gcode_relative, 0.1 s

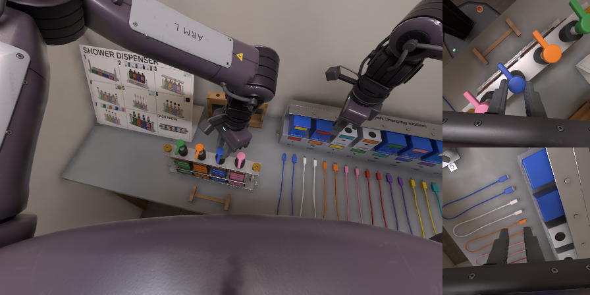R 429 -335 226, 0 0 -100, 84 -55 0, 22. L 384 -10 180, -13 22 -97, 86 50 -1, 23. Base. Camera 118 -3 680, 48 -1 -88, -1 -100 0

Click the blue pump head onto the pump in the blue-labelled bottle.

T1 G91 G1 X0.4 Y0.1 Z-0.1
T2 G91 G1 X0.4 Y-0.3 Z1.0 A0.0 B0.0 C0.0 S0.0
